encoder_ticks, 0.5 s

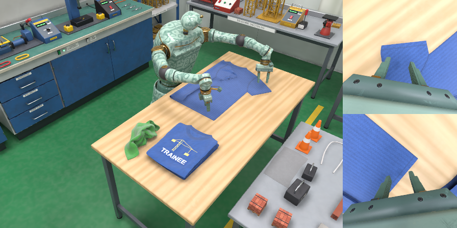R joints 117 36 -85 56 132 -114 0, 708 -305 868, 7 12 -99, 85 -53 0, 48. L joints 114 25 -81 48 122 -96 8, 767 207 864, 25 -25 -93, -70 -72 1, 50. Torso joints 121. Base. Camera 1647 -1420 2033, -58 50 -65, 66 75 -1
3379,2458,1077,2685,3553,752,2052,48,3343,2330,1125,2599,3437,959,2142,50,121,0,0,2048

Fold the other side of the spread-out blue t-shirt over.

3328,2389,1103,2566,3491,821,1959,51,3300,2262,1155,2449,3390,1043,2014,50,121,0,0,2048
